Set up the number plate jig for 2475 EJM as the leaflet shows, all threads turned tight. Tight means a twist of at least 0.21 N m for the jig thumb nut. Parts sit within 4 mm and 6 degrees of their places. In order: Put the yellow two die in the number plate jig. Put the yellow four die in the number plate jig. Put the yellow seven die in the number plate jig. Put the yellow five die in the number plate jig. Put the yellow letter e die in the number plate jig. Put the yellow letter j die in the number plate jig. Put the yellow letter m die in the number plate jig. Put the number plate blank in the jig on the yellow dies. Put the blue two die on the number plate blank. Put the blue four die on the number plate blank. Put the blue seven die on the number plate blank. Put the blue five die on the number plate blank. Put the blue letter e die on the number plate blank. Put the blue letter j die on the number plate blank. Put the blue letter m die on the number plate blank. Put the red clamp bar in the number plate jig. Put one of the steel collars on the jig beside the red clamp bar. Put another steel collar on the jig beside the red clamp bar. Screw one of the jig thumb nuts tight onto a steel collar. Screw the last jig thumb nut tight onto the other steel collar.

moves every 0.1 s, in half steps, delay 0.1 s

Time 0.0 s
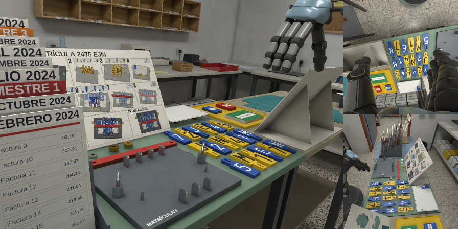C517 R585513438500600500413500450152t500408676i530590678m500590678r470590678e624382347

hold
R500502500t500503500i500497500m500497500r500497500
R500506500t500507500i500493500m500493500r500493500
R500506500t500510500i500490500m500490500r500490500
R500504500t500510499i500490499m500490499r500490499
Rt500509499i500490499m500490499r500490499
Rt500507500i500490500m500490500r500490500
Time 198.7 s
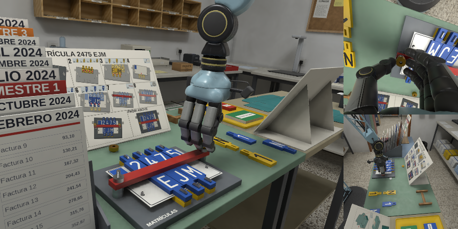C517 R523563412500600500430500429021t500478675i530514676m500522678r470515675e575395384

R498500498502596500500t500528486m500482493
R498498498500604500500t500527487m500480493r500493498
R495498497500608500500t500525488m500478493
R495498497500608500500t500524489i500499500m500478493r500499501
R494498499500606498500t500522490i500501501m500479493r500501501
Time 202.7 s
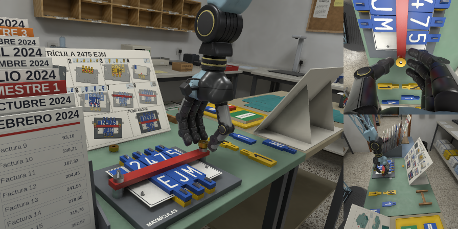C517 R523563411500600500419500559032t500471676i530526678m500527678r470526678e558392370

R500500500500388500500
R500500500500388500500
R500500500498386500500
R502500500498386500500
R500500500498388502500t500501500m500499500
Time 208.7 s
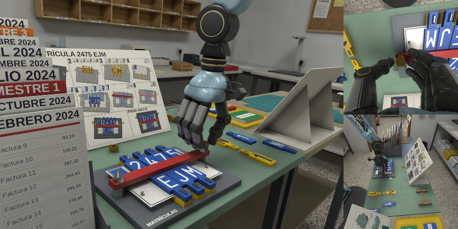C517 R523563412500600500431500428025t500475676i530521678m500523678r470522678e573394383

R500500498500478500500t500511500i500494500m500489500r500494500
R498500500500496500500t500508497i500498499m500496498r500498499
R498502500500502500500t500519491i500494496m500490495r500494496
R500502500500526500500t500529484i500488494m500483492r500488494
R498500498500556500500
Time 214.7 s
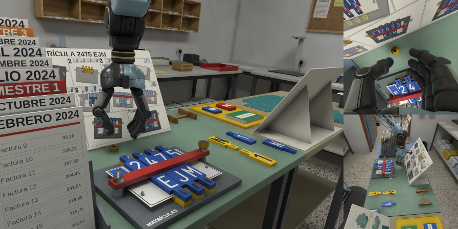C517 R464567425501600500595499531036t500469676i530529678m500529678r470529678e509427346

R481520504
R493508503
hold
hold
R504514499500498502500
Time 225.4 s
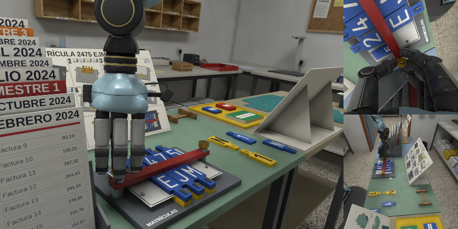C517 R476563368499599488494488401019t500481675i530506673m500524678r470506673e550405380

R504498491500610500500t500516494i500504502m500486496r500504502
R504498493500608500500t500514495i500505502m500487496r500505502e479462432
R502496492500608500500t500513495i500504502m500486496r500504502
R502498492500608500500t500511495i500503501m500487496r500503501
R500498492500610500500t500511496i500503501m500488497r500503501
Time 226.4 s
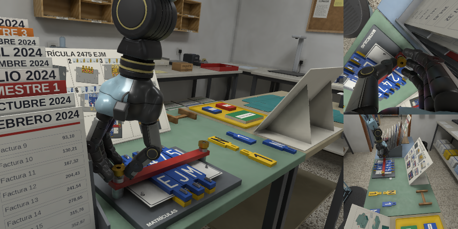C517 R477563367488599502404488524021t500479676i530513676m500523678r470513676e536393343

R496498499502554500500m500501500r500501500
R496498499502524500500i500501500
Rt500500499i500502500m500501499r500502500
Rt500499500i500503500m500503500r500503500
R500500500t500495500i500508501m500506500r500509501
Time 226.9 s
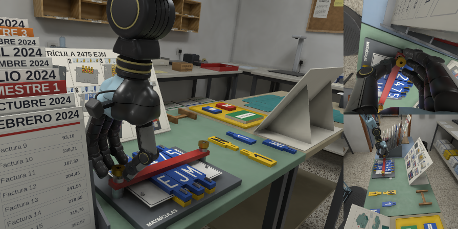C517 R477563367489599506412488547026t500476676i530515676m500525678r470514676e533393336

Rt500494500i500510502m500504500r500510502
Rt500494500i500509502m500501500r500509502
R500500500500498500500t500498500i500506501m500499500r500506501
R500500500500476500500m500498500
R502500500500448500500
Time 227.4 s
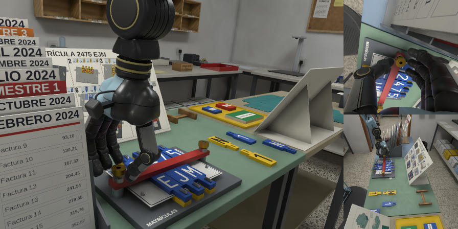C517 R477563367488599505408487536034t500470676i530526678m500528678r470526678e533393337

R503500503498422500500
R502500502498410500500
R499500504498402500500
R500500502498396502500e536514584
R498498500498394502500i500502501
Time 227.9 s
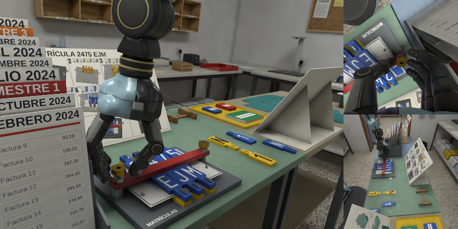C517 R477563367489599496408488464033t500471676i530526678m500527678r470527678e542395357

R498498500500394500500
R498500502500394500500
R498502502498394500500
R498500502498394500500
R498500500498392500500
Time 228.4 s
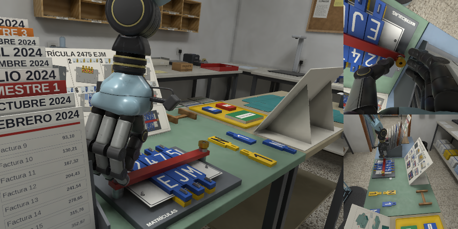C517 R477563368498599488485488402033t500471676i530527679m500527678r470525678e548402375

R497500497500392500500r500503501
R497502497500394500500t500501500i500498500m500499500r500501501
R498500500500402500500t500504500i500495500m500495500r500497501
R498500500500414500500t500505500i500494500m500494500r500495500
R498500500500442500500t500505500i500494500m500494500r500494500
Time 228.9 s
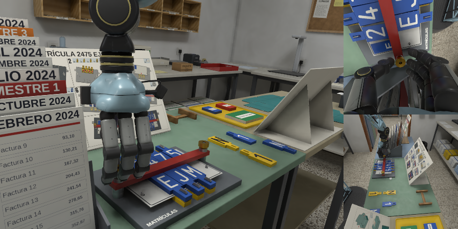C517 R476563367507599491560488421027t500473676i530523679m500523678r470525679e550411385

R500500500500474500500t500502500i500495500m500495500r500494500
Rt500507497i500496498m500495498r500496498
Rt500518492i500491496m500488495r500492496
R500502500500520500500t500529486i500487494m500483493r500487494
R502500498500548500500t500529487i500488495m500482493
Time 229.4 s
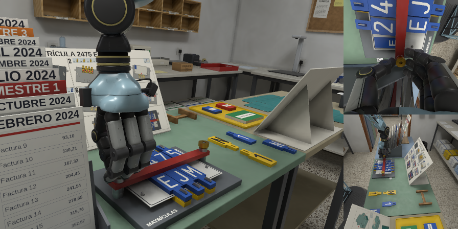C517 R476563368508599491566488426022t500478674i530512675m500523678r470514675e550411386

R505498497500576500500i500492497m500479492r500492497
R507498497500596500500t500526488i500496499m500477492r500496499
R507498495500606500500
R507496495500608500500t500524489m500477492
R506498493500608500500t500522490i500501501m500478492r500501501
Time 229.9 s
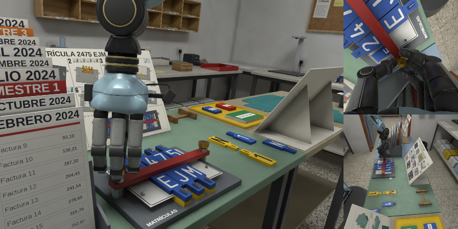C517 R476563368499599488492488401021t500480674i530504672m500524679r470506672e549404378

R506496493500610500500t500521491i500502501m500479493r500502501
R504496491500610500500t500519492i500503501r500503501
R502498492500608500500t500518493m500480493r500503501
R500496492502608500500t500517493i500502501
R500498492502610498500m500481494
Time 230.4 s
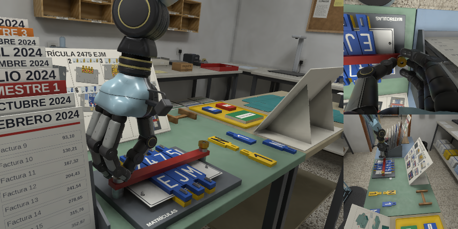C517 R477563368489599493415487449021t500479675i530507673m500524679r470509674e544396362

R497496493502606498500t500517493r500501501
R497496493500602500500
R497496495502594500500t500510497m500489497
R497496497502580500500t500501500m500499500r500499500
R495496497502558500500t500499500m500501500r500500499
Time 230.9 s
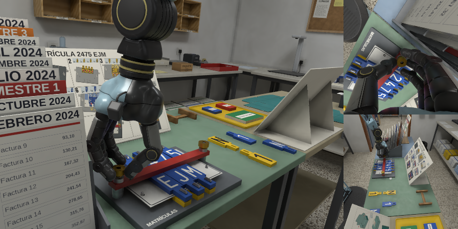C517 R477563367488599503405488530023t500478675i530508674m500525679r470510674e535393342

R496498499500530500500i500501500
Rt500500499i500502500m500501500r500502500
Rt500500499m500501500
Rt500497499i500505500m500505499r500505500
Rt500495499i500513502m500504499r500511502
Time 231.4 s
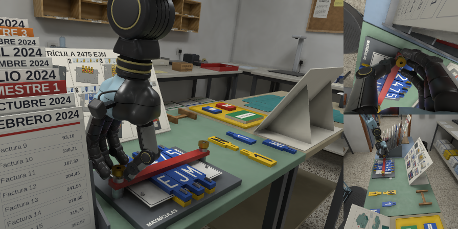C517 R477563367489599505410488542030t500474675i530511674m500528678r470513674e534393339

Rt500493500i500514503m500501499r500513503
Rt500496501i500512503r500511503
R502500500500488500500t500499501i500507502m500498500r500507502
R502500500500460500500
R502500502500432500500i500502501r500502501e523502552
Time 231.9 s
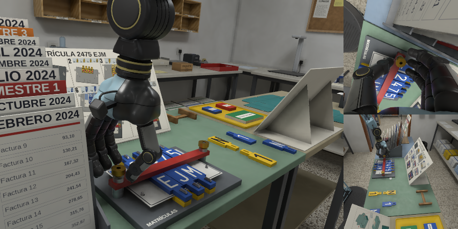C517 R477563367489599504406488531034t500470675i530525677m500527678r470525677e535393341

R502500502500414500500
R500500502500404502500
R500500502498398502500i500501500
R498498500498396502500
R498498502500396500500
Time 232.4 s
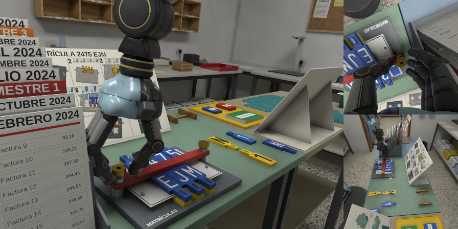C517 R477563367489599494414487450033t500470676i530527678m500527678r470527678e544396361

R498500502500396502500
R497500503498396502500
R500502502498396500500e522536566
R498500502498396500500
R497500497500396502500r500502500
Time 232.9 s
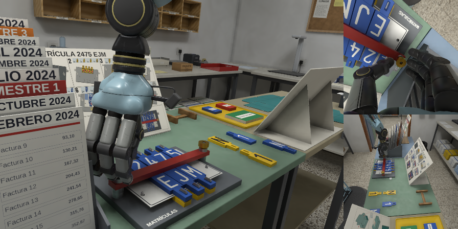C517 R477563367498599487490487401033t500470676i530527678m500527678r470526678e550404379

R497500497500396502500
R498500500500400502500t500502500i500498500m500497500r500497500
R498502498500412500500t500504500i500495500m500495500r500495500
R498502500500434500500t500504500
R498500500500464500500t500504500i500495500m500495500r500495500
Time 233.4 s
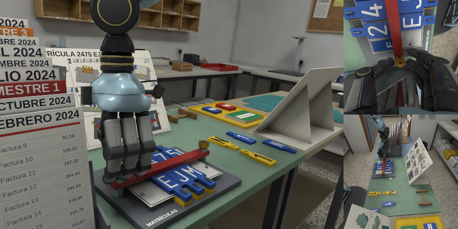C517 R476563367507599490567488427026t500474675i530523678m500523678r470523678e552412388

Rt500504500i500495500m500495500r500495500
Rt500504500m500500499
R502500500500512498500t500502500i500499500m500498499r500499500
R502500500500540498500t500513495i500494498m500491497r500494498
R502500498500568498500t500524489i500489495m500484495r500489495
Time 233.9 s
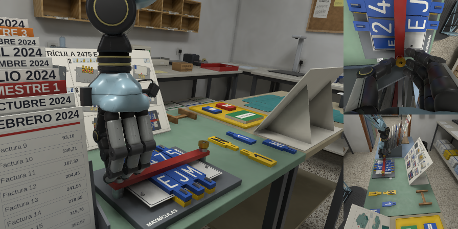C517 R476563368507599489554487417021t500477675i530517677m500522678r470516677e551412387

R504500499500590500500t500529486i500486494m500482494r500486494
R504498499500602500500t500526488i500491497r500491497
R505498497500608500500i500495499m500480494r500495499
R506498493500608498500t500522490i500499500m500479493r500499500
R504498493500608498500t500520492i500501501m500480494r500501501
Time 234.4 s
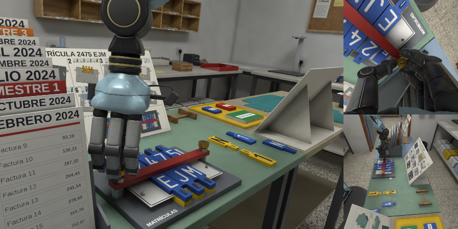C517 R477563368496599488468487406019t500481674i530505673m500524679r470505673e550404378

R504498493500606498500t500516493i500503501m500482494r500503501e476460427
R502498492500606500500t500514495i500504502m500483495r500504502
R502498492500608498500t500513496i500504502m500485496r500504502
R499498494500608498500t500512496
R499498494502606498500t500511496i500503501m500486496r500502501
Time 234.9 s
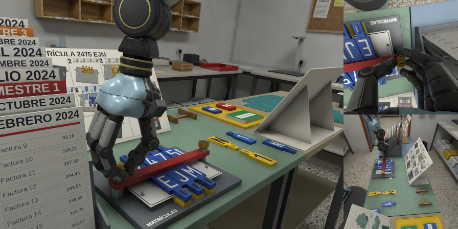C517 R477563368488599495405487472020t500479675i530510675m500523679r470509675e543396360

R497498493502602498500t500510496m500489497r500503501
R497498495502598498500t500507498m500492498r500502501
R497498497502588500500t500502499i500499500m500498499r500499500
R497498497502574500500t500500499m500501500
R498500500500544500500t500500499i500499500r500499500
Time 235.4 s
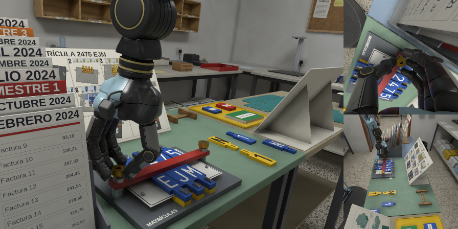C517 R477563367488599504410488541023t500477676i530511675m500524679r470510676e534393340

R498500500i500501500m500501500r500501500
Rt500500499i500502500m500501500r500502500
Rt500498500i500504500m500503500r500504500
Rt500493500i500511501m500506500r500511501
Rt500493501i500512502m500504500r500513502
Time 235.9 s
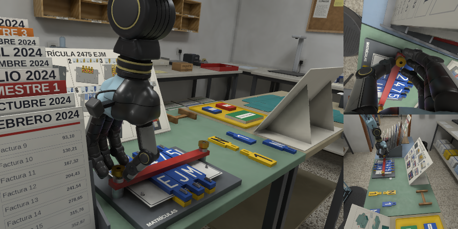C517 R477563367489599505413488547030t500474675i530515676m500527679r470514676e533393338

Rt500494500i500511502m500501499r500511502
R502500500500494500500t500499500m500498499r500507501
R502500500500468500500t500501500i500504501
R502500500500440500500
R502500502500418500500r500501500
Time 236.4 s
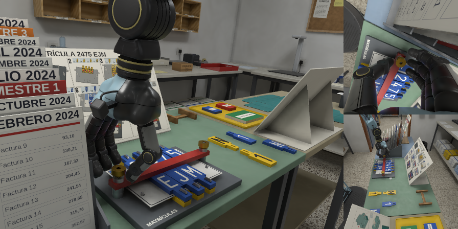C517 R477563367488599502403488520033t500470676i530526678m500527678r470526678e536393343

R500500502500408500500
R500500502500402502500
R500500502498398502500
R498498500498394502500
R498500502500394500500e530526575
